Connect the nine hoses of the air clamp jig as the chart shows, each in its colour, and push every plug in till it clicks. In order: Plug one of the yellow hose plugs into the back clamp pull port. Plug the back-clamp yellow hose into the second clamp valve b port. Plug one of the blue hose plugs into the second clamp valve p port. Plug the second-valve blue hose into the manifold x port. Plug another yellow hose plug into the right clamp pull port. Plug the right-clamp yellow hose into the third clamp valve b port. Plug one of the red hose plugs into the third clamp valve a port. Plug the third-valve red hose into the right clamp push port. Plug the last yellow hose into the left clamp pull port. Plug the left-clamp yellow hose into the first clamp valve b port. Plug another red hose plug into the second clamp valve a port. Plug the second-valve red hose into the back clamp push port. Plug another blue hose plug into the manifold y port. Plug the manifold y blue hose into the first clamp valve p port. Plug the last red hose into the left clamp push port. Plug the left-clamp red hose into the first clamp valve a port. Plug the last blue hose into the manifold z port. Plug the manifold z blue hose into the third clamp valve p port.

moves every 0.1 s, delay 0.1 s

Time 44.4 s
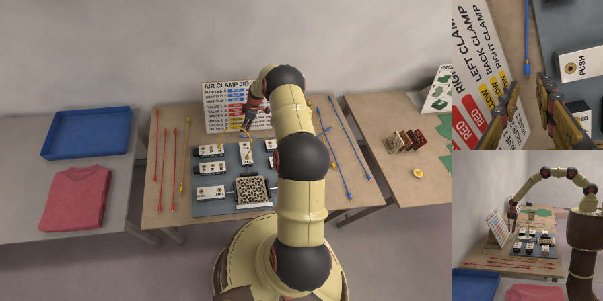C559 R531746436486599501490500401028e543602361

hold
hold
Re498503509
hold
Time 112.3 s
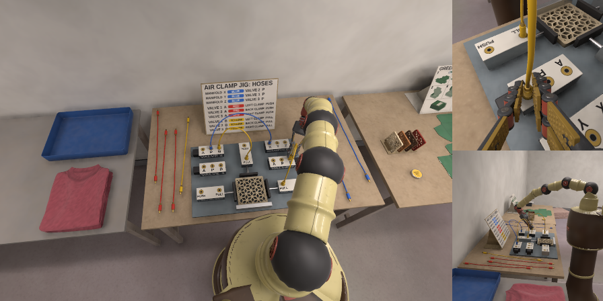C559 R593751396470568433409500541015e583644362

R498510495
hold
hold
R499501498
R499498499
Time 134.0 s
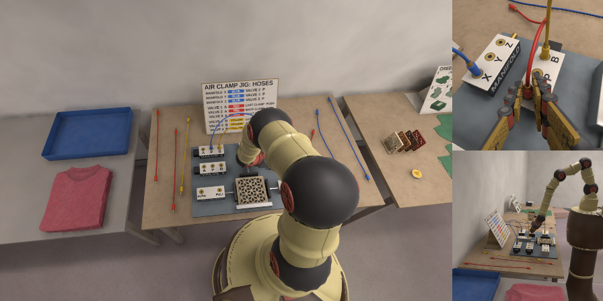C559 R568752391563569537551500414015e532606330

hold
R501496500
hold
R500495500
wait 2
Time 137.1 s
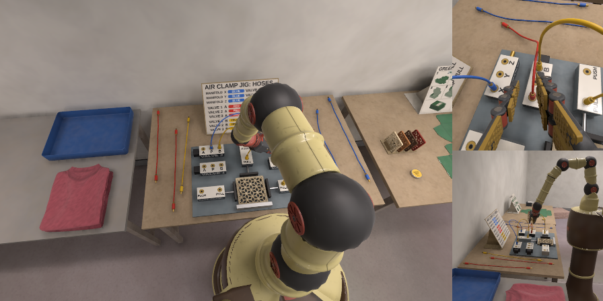C559 R566725397564575517526500403028e532584332

R524496535499533513500
R523496533501533513500
R523496533502533512500
R523497534503532512500
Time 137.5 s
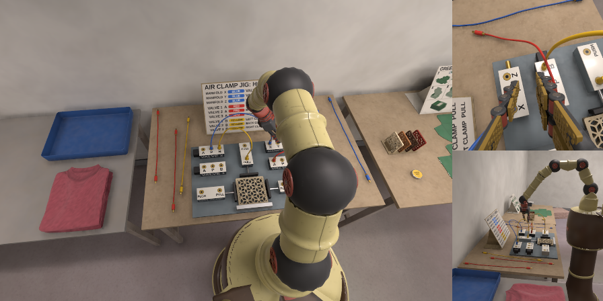C559 R577724412548587486473500404028e543589345

R522499534505532512500
R523500534506532511500
R524500533507533510500
R525501532509533509500
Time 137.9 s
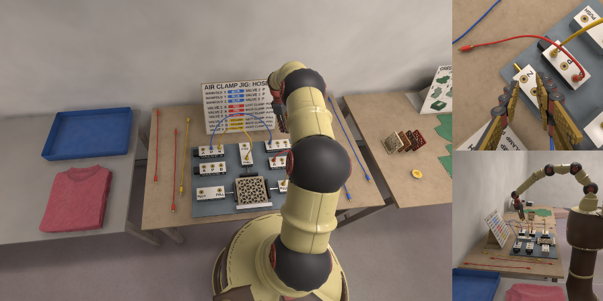C559 R587725427524594477432499427028e556599355

R527502530510532508500
R529502528511532507500
R531503526512533505500
R533505523513533504500
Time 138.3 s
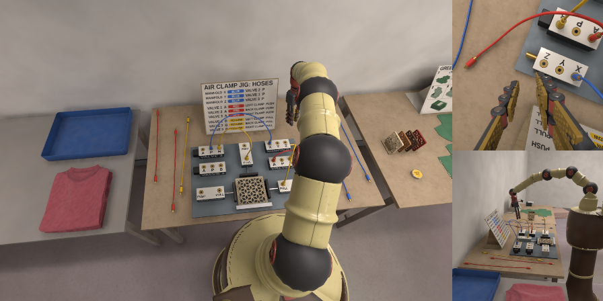C559 R597727438507598483408500460028e569609358

R535507518513533503500
R538508514513532501500
R540510508513532499500
R543514502513532498500
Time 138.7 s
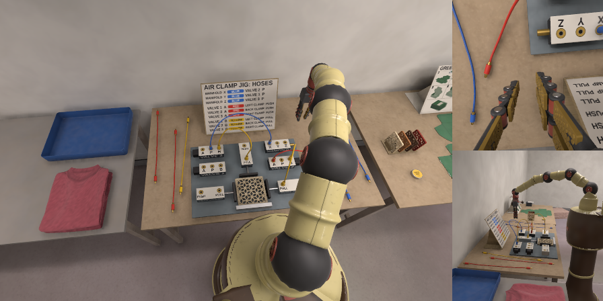C559 R613731444500600499400500506028e580614356

R548518497512530497500
R551523494510525497500
R544529494507516497500
R533530495504508498500
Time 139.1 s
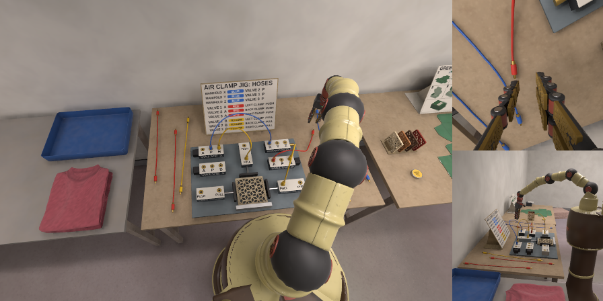C559 R634742444504599512409499542028e589620353

R517527496
R507519497
R500509498
hold
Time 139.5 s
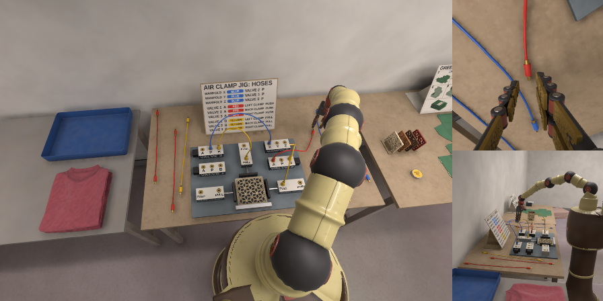C559 R637750443505599513410499543028e592628352

hold
hold
R499499498
hold
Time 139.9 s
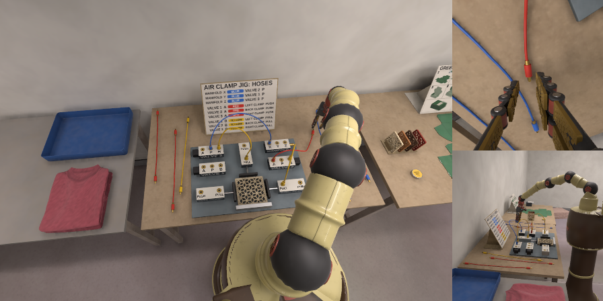C559 R638750443506599513409500543028e592628353

R498498498
R497498497
hold
R498497498
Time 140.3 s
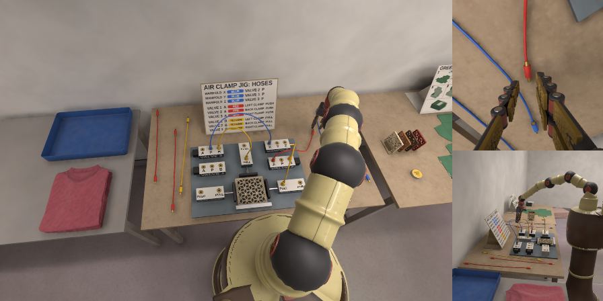C559 R637750443506599513409500542028e591628353

hold
hold
R499511496500497500500
R498525493500495499500
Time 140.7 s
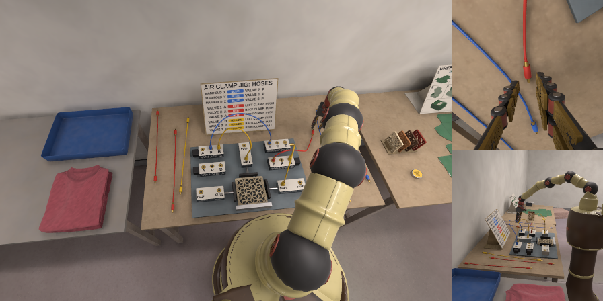C559 R637751443506599513409500541028e592629353

R497534492499494499500
R497531495500495500500
R498524496
R499515497
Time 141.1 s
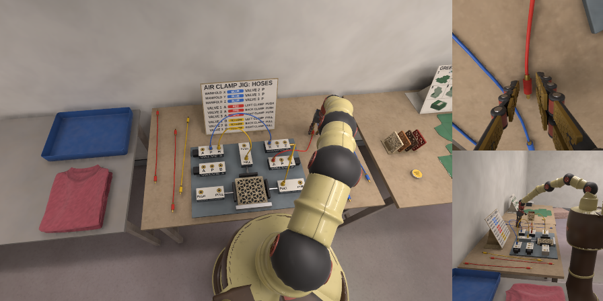C559 R636765441505599512406500535028e592639353

R499506498e498521497
Re498517497
hold
hold
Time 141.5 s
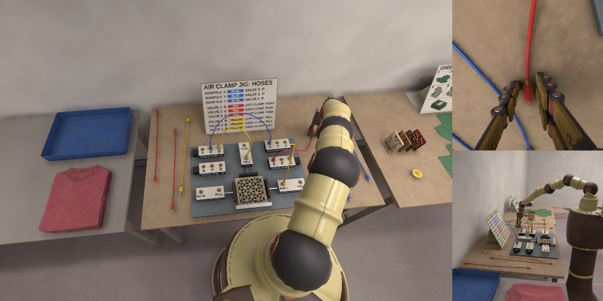C559 R636766441505599513406500535028e592642352

R499500498
R499501498
hold
hold
hold
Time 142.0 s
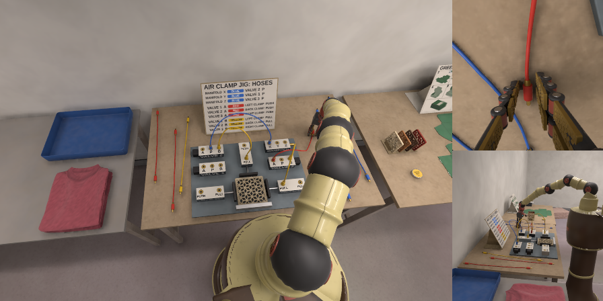C559 R636766442505599513406500535028e592643353

R499501498500500499472
hold
hold
hold
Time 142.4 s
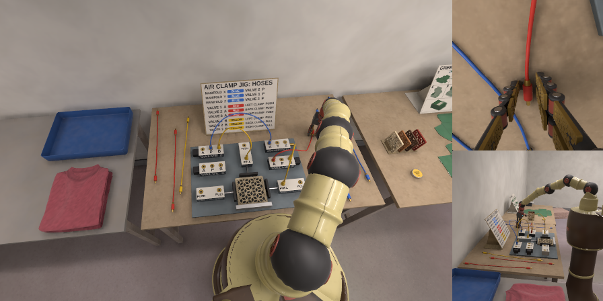C559 R636766442505599512406500535027e592643353

hold
hold
hold
hold
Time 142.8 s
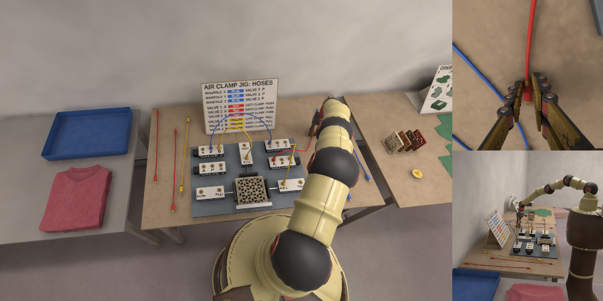C559 R636767442505599513406500535015e592643353

R500492497
R500479497
R499459498500502500500
R498439499498506501500
